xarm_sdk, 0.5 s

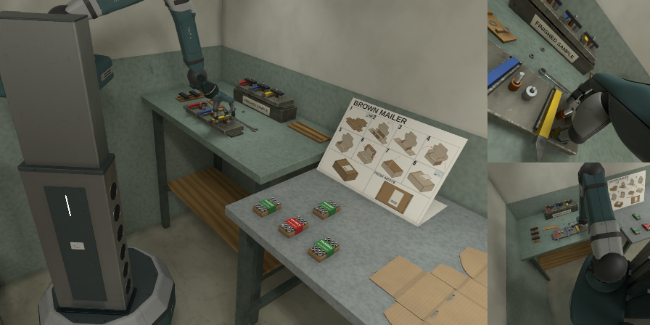R 324 -480 901, -1 -7 -100, 51 -86 6, 36, tips 15 12 124, 16 82 125, 7 44 72. Base. Camera -1150 -571 1536, 87 0 -50, 3 -100 4
arm.set_servo_cartesian([324.5, -480.0, 900.9, 176.8, 2.5, 30.5])
arm.set_gripper_position(317)
arm.move_thumb(15.4, 11.9, 124.2)
arm.move_index(15.6, 81.7, 125.4)
arm.move_middle(6.7, 43.6, 72.2)
base.move(0.0, 0.0, 0.0)

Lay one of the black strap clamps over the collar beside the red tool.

arm.set_servo_cartesian([324.4, -479.1, 909.8, 176.8, 2.5, 30.5])
arm.set_gripper_position(319)
arm.move_thumb(15.5, 11.6, 124.1)
arm.move_index(15.3, 82.2, 125.0)
arm.move_middle(5.7, 43.8, 74.2)
base.move(-0.1, 0.0, 0.0)
